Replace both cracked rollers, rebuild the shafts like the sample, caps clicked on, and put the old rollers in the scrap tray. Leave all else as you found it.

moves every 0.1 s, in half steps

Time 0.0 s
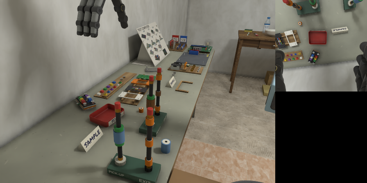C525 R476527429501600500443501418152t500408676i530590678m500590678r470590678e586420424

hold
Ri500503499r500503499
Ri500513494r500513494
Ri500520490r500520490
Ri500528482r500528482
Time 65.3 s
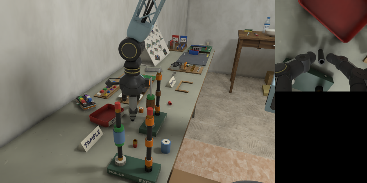C525 R496615435499600506491494599022t500476676i530610668m500522678r470611667e552445412

Ri500515488r500514489
Ri500511491r500509492
Rr500505496
Ri500504497r500505496
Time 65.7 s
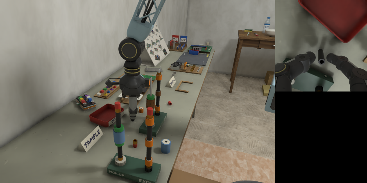C525 R496615435499600506491494599023t500476676i530623658m500522678r470620661e552445412

hold
R500498500t500498500m500502500
R500488500t500494500m500506500
R500476500t500493500m500507500
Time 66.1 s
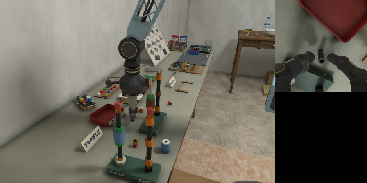C525 R496613435499600506491494599029t500473676i530625657m500525678r470624657e553445412

R501462501
R501448501
R500426500
R501406499
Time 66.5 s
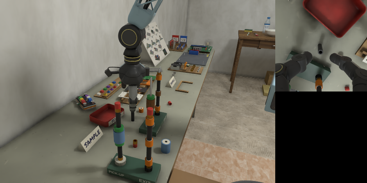C525 R496601435499600506491494599037t500469676i530625657m500529678r470625657e559438411

R500394500
R501390501
R500390500
R503392497
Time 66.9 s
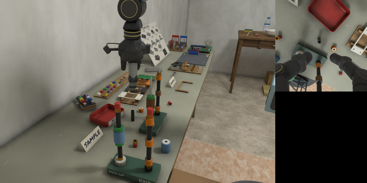C525 R496579435498600506491494599037t500469676i530625657m500529678r470625657e572427408

R510394490500496497500
R521400481500490497500
R538414461499478499500
R552434444500470500500
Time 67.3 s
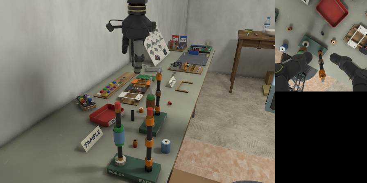C525 R502560430498600506481494598037t500469676i530625657m500529678r470625657e587417406

R559454437501464499500
R559470437501464499500
R547492451500472497500
R532510464499480499500
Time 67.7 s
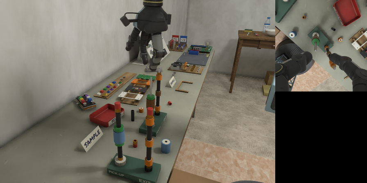C525 R512555418497600506460493592037t500469676i530625657m500529678r470625657e602411403

R515526481
R508532491
R504522499
hold
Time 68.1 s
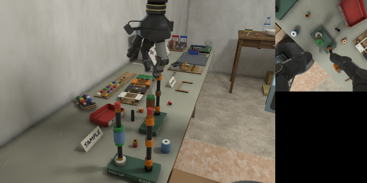C525 R514560416497600506458494590037t500469676i530625657m500529678r470625657e600412403

R500500500
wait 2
R500514500
R500530500
R500550500
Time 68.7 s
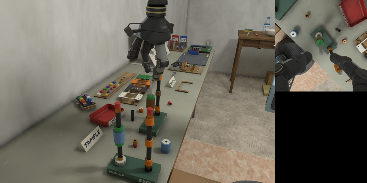C525 R514563416497600506458494590037t500469676i530625657m500529678r470625657e598412403

R499562501
R501570501
R500570500
R500562500
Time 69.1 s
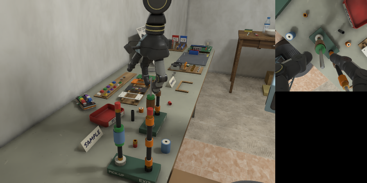C525 R514576416498600506458494590037t500469676i530625657m500529678r470625657e588417403

R500552500
R501538501
R501524499
R501512499
